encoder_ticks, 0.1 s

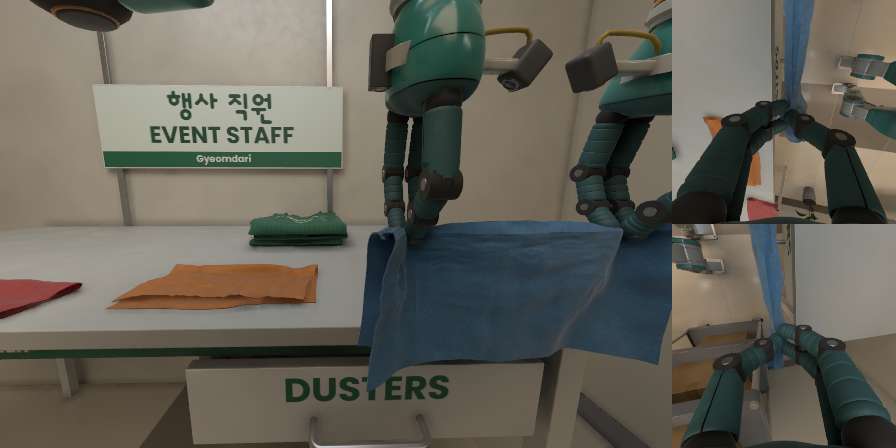R joints 107 98 -61 139 101 -85 68, 385 -259 932, 17 0 -99, 99 1 17, 0, tips 0 -8 144, 12 2 147, -12 2 146. L joints 127 32 -72 111 -86 93 -72, 380 -67 931, 17 -1 -98, -98 -1 -17, 0, tips 0 8 145, 12 -3 147, -12 -2 146. Torso joints 376. Base. Head 0 9. Camera 187 0 958, 99 0 -15, 0 -100 0
3261,3166,1350,3632,3194,1075,2820,0,0,-8,144,12,2,147,-12,2,146,3493,2411,1233,3316,1065,3110,1229,0,0,8,145,12,-3,147,-12,-2,146,376,0,0,2048,2048,2146

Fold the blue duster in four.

3240,3153,1339,3622,3190,1079,2815,0,0,16,130,12,-18,135,-12,-18,135,3471,2408,1228,3305,1068,3101,1215,0,0,-16,130,12,18,135,-12,17,135,376,0,0,2048,2046,2146
